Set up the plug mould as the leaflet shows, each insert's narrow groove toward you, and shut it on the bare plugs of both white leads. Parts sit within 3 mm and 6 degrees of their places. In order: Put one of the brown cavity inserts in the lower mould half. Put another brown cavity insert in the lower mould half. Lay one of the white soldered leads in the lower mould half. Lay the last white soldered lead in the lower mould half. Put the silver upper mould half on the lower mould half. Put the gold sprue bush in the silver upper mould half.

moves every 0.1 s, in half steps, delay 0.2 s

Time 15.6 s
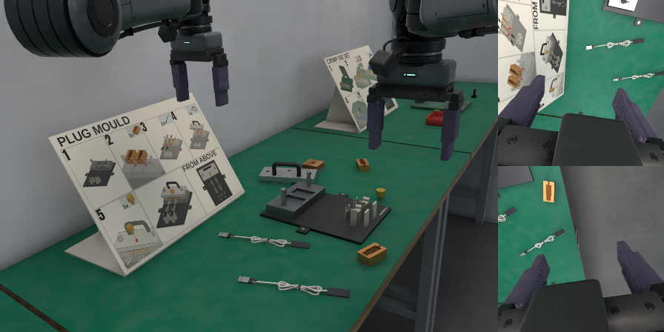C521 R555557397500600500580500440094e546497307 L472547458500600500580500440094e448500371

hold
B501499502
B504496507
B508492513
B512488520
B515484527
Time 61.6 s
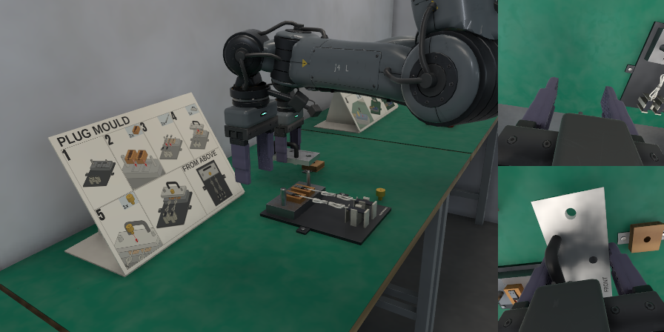C521 R520603524500600500560500580070e603527495 L497575427500600500559500580061e554523362

R501480444500574500500
R499486444500574500500
R501490444498572500500
R501492444498572500500
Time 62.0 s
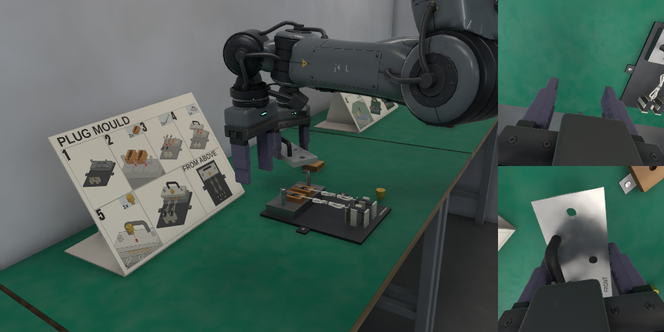C521 R521598512500600500594500534070e606527490 L497575427500600500559500580061e554523362

R499494444500574500500
R499496444500574500500
R501494444500568500500
R503496442500554500500
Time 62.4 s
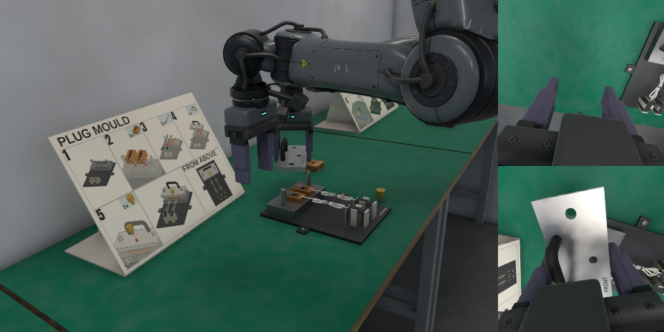C521 R521597500499600500597501477070e606527485 L497575427500600500559500580061e554523362

R502500446500540500500
R501510462500522500500
R498520478500506500500
R499514492e501498492
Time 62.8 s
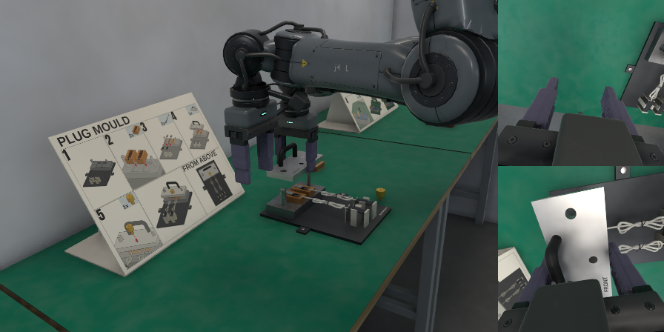C521 R521597487499600500581501442070e604526480 L497575427500600500559500580061e554523362

R500502498500500500500e504500502
Re502500504
Le492500499
hold
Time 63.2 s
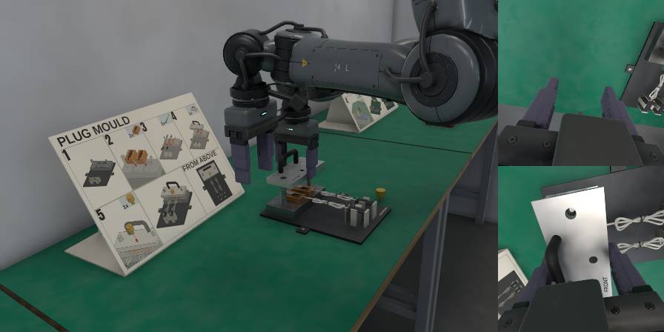C521 R521600486499600500581501441070e604526477 L497575427500600500560500580061e554523362

hold
hold
Re505504508
Re509504515
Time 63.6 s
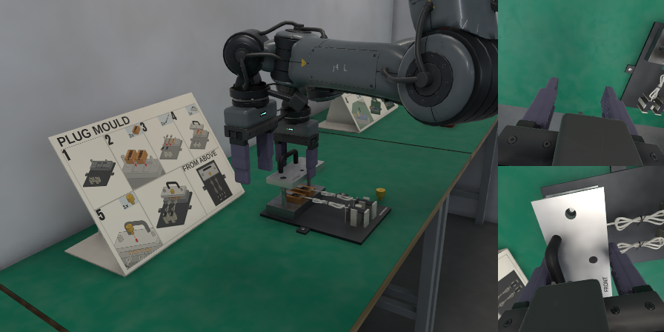C521 R521600485499600500581500441070e604526477 L497575427500600500560500580061e553523362

R498498500e509504515
R498506500e504500506
R500514500
R500514500
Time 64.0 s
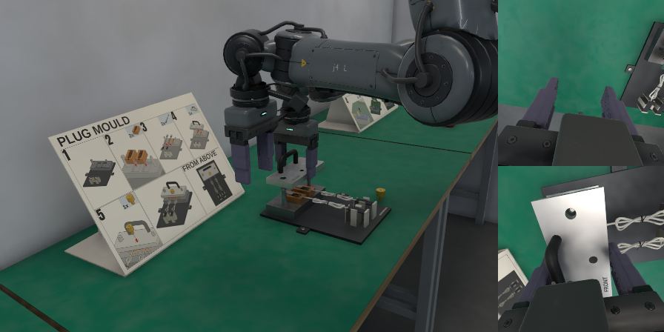C521 R521600486499600500581501441070e605526479 L497575427500600500560500580061e553523362

R500514500
R498516502
R498518502
R500518500e496500502
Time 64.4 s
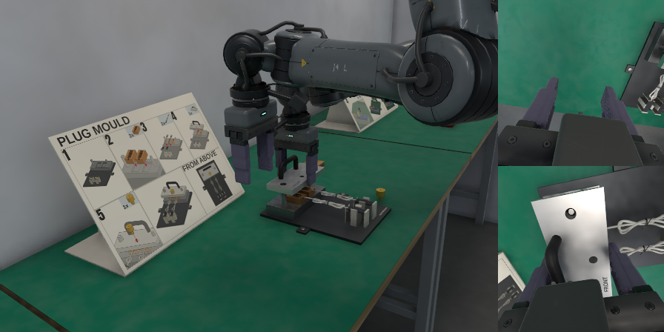C521 R521604485500600500581500441070e605526477 L497575427500600500559500580061e553523362

R500516500e498502506
R500512502e498502506
R498506500500500500500e498502506
Re500500504
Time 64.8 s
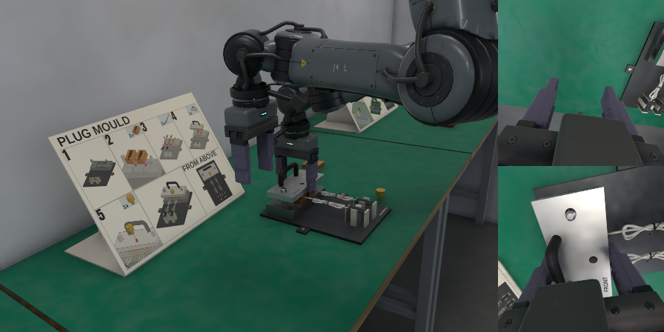C521 R521609486500600500581500441070e604526477 L497575427500600500559500580061e553523362

hold
hold
hold
R500502500500500500513
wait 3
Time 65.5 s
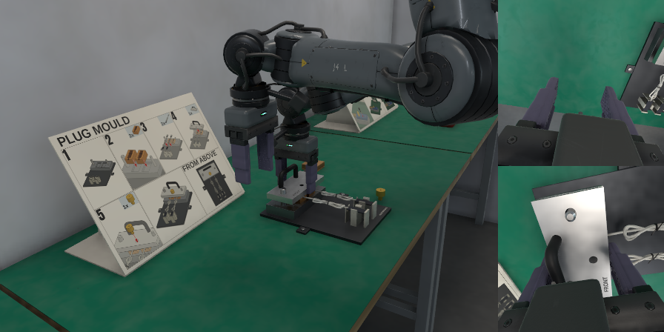C521 R521610486500600500581500441070e604526477 L497575427500600500560500580061e553523362

L500498500
R500500500
hold
hold
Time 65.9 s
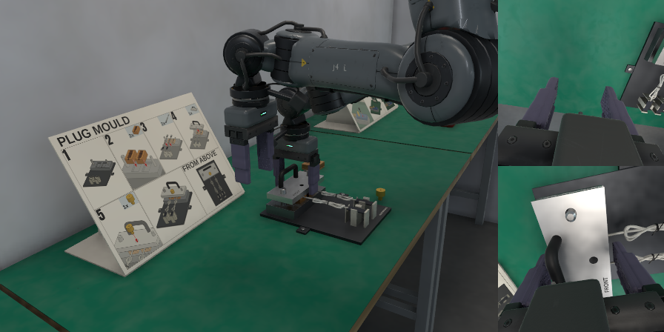C521 R521610486500600500581500441083e604526477 L497575427500600500559500580061e553523362

R500474500
R502448500500500500497
R512430503
R528426502500498498500
R558446501500488498500
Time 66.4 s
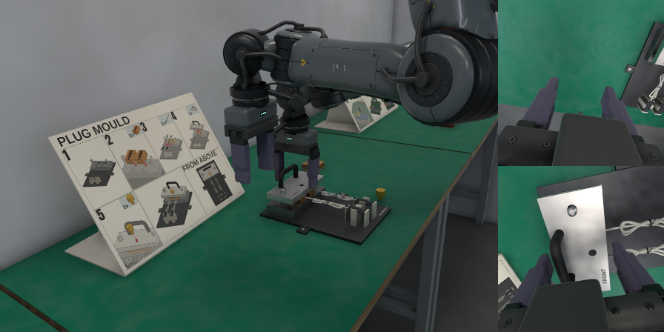C521 R521604486499600500581501441083e606526479 L497575427500600500560500580061e553523362

R587472503500478498500
R601490504500464498475
R601498504500450500463
R599502504500442500500
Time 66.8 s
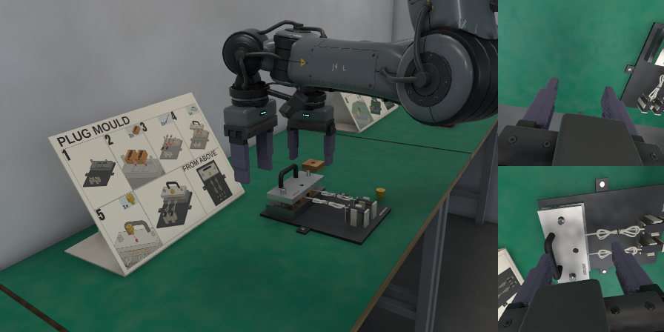C521 R533592486500600500586500448080e619528489 L497575427500600500559500580061e553523362

R599506504500440498500
R597516504500442498500
R589530505500442500500
R572550502500444500500
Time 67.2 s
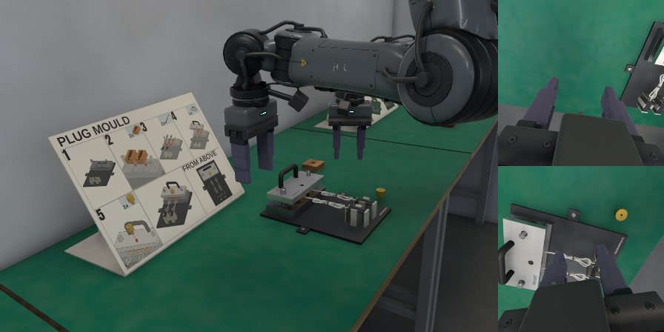C521 R555592487500600500599500488043e642524491 L497575427500600500560500580061e553523362

R552564502500450500500e537480467
R530560502500464500500e515492483
R512546501500478500500e499500492
R502524500500490500500e496502496
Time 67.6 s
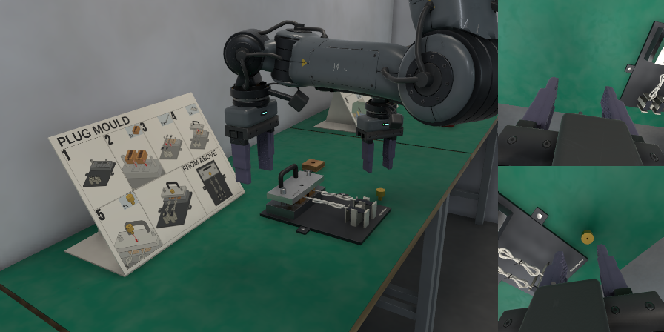C521 R572602488500600500595500530043e657518484 L497575427500600500559500580061e553523362

Re500502500
hold
hold
R500516502
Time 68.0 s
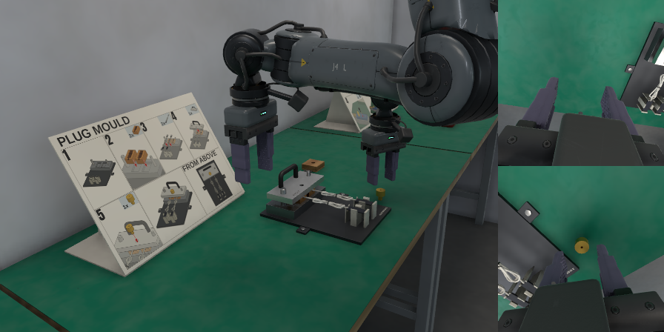C521 R573609488500600500591500540043e656519483 L497575427500600500559500580061e552523362

R502532502
R500534500
R500530500500500500489
R500524500
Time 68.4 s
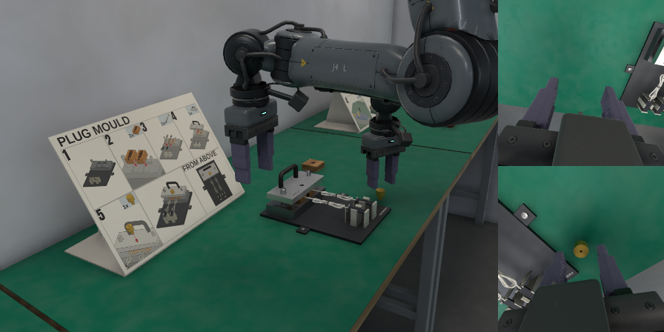C521 R574612488500600500592500540043e655519482 L497575427500600500560500580061e552523362

R500514500
R500506500
hold
hold
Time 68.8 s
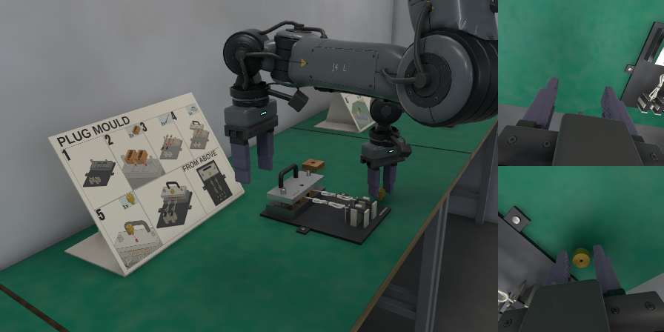C521 R574617488500600500592500540032e653520481 L497575427500600500560500580061e552523362

R500500500500500500468
hold
hold
hold
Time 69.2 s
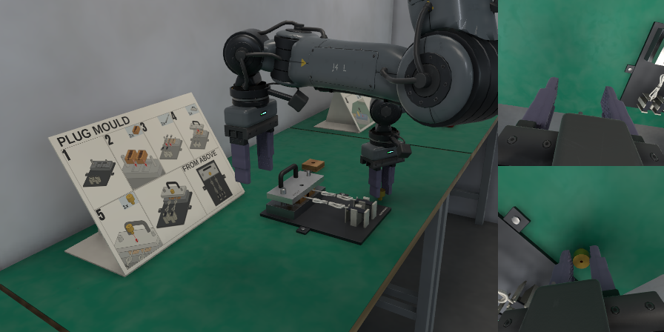C521 R573618488500600500592500540021e653520481 L497575427500600500560500580061e552523362

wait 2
R494472500
R484446499500498500500
R455442496500490500500
R423448492500482500500
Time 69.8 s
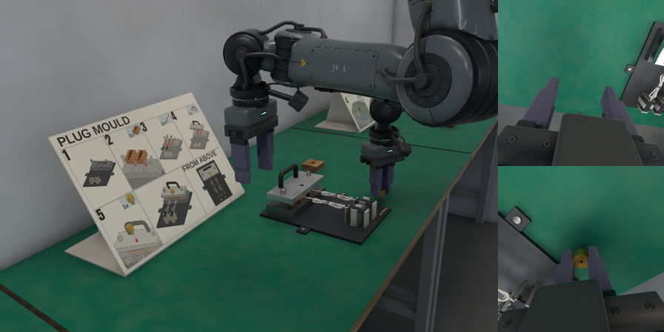C521 R573615488500600500592500540021e654520481 L497575427500600500559500580061e552523362

R401458492500472500500
R397470490500464500500
R399476490500460500500
R399480490498460500500
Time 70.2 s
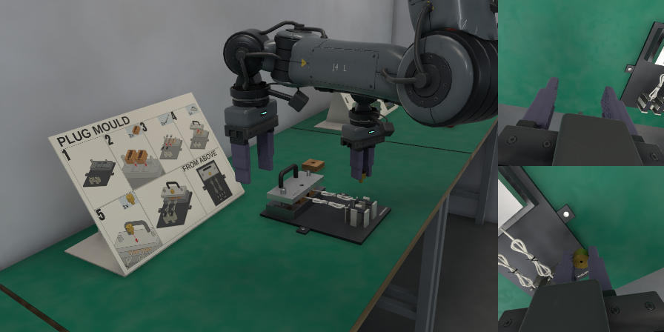C521 R558604487500600500585500552021e645524488 L497575427500600500559500580061e552523362

R397484490498466500500
R403488490500472500500
R431502494500482500500
R460514497500492500500
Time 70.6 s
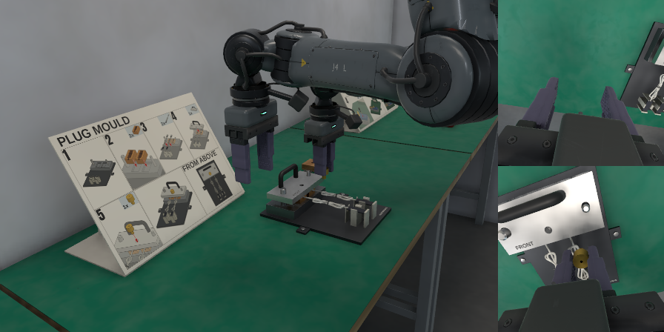C521 R535599484500600500567500575021e624528489 L497575427500600500560500580061e552523362

R484512499
hold
hold
hold
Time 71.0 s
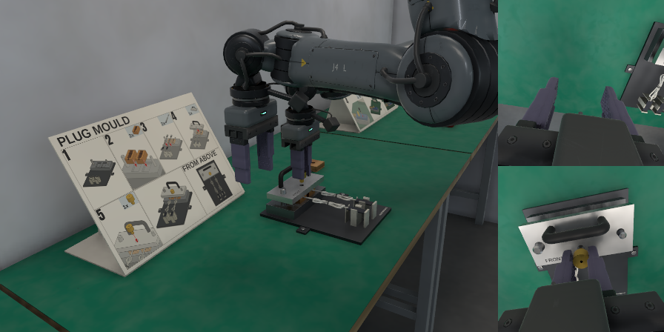C521 R524601483500600500559500580021e613528489 L497575427500600500560500580061e552523362

hold
R500506500
R502510500500500502500
R502510500
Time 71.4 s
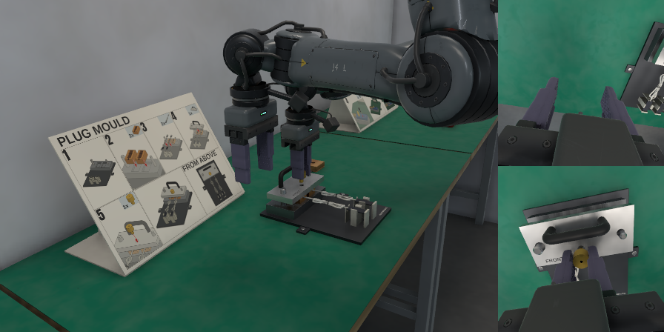C521 R524601484500600500560500580021e613528489 L497575427500600500560500580061e552523362

R500512500
R498512500
R500514500
R500512500
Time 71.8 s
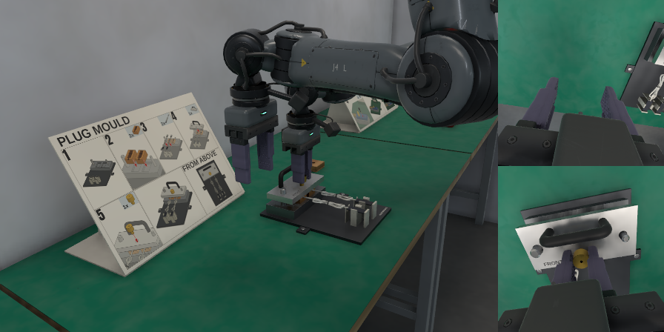C521 R524604483499600500560500580021e613528489 L497575427500600500559500580061e552523362

R500510500
hold
hold
R500502500500500500513
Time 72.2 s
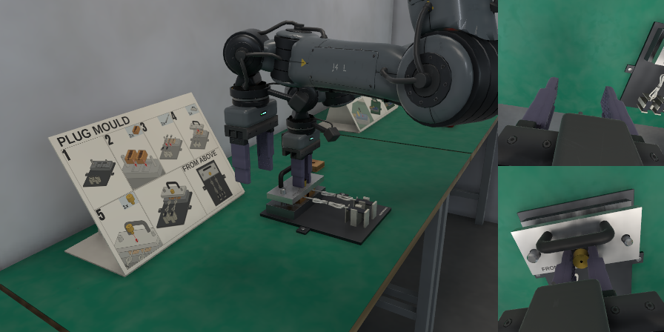C521 R524606484499600500560500580021e612528489 L497575427500600500560500580061e552523362

hold
hold
hold
hold
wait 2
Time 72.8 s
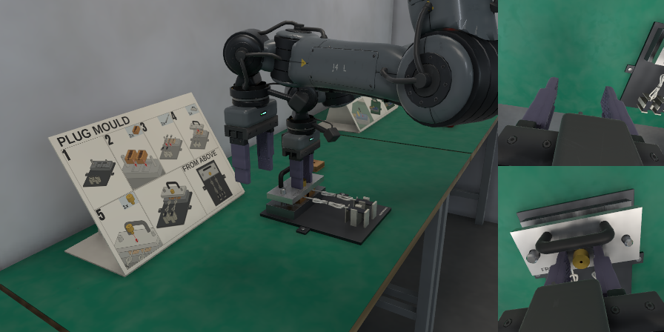C521 R524606484499600500560500580034e612528489 L497575427500600500559500580061e552523362

hold
R500468500
R504438500500500500540
R525422508500500500540
R549418516500500498540
R570428522500500498540
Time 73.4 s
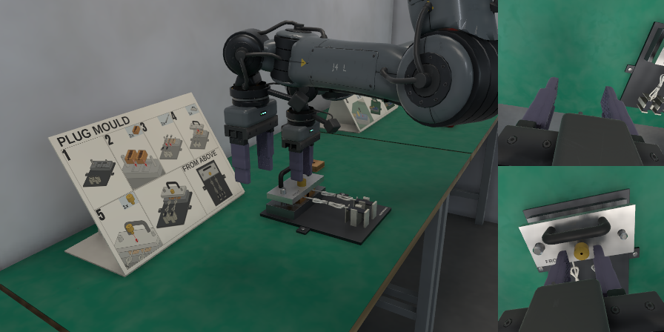C521 R525599483499600500560501580034e614528489 L497575427500600500560500580061e552523362

R576442524500500498540
R568462523500500498540
R549478516500500498536
R527490508
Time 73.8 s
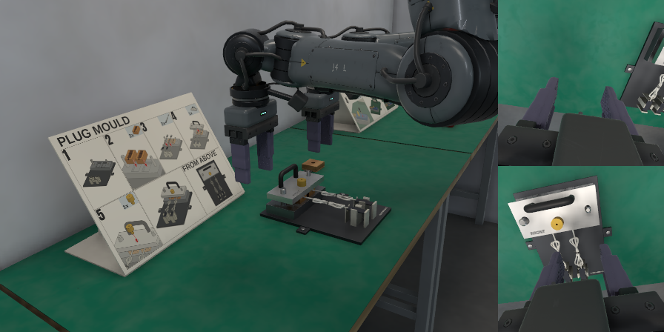C521 R538583488499600500560500580058e629527490 L497575427500600500560500580061e552523362

hold
hold
hold
hold
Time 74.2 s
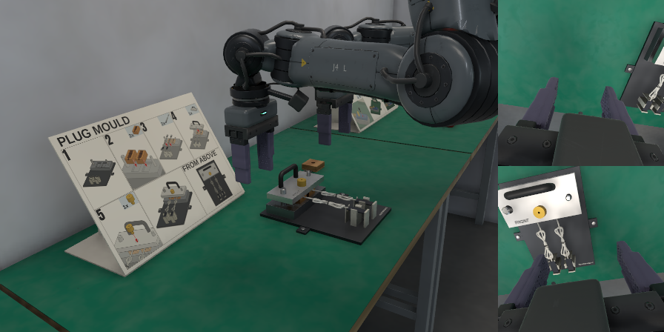C521 R545580490500600500560500580094e636526490 L497575427500600500559500580061e552523362

hold
hold
hold
hold
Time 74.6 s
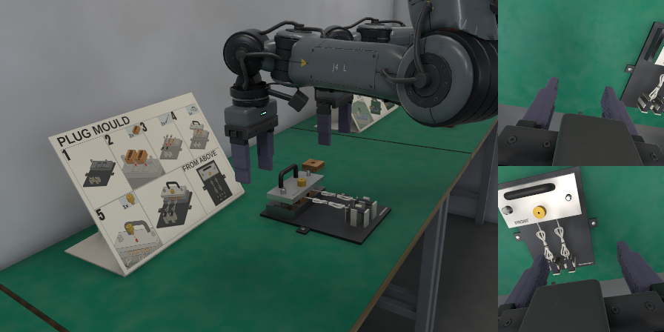C521 R545580490500600500560500580094e635526490 L497575427500600500560500580061e552523362

hold
hold
hold
hold
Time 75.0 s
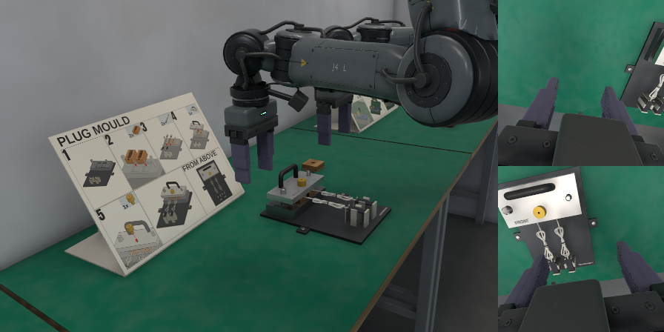C521 R545580490500600500560500580094e635526490 L497575427500600500560500580061e552523362

done
